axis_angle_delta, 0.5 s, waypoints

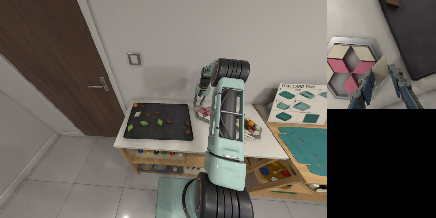R 647 -100 87, -1 -1 -100, 13 99 -1, 34. Base. Camera -1 140 714, 68 4 -73, 6 -100 0

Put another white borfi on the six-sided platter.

position: 2.3 -2.7 -1.9; rotation: -0.01 -0.05 1.00 10.6; gripper: 3.2
base: 0.0 0.0 0.0
